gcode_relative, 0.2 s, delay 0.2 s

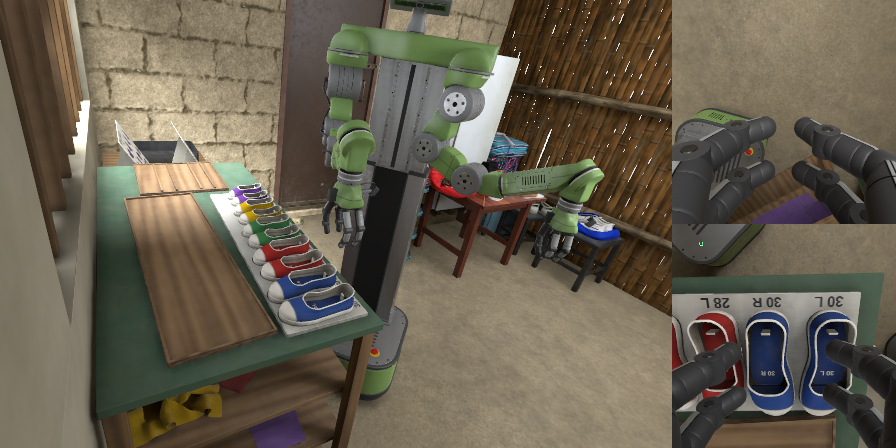R 526 5 966, 0 0 -100, 64 77 0, 60, tips 19 -38 147, 18 38 147, -18 38 146, -18 -38 146. L 200 564 930, 0 0 -100, 96 27 0, 12, tips 18 15 147, 18 -14 147, -18 -14 147, -18 14 147. Base. Camera 1347 241 1420, -86 -26 -44, -35 93 13

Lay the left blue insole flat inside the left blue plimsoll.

M2
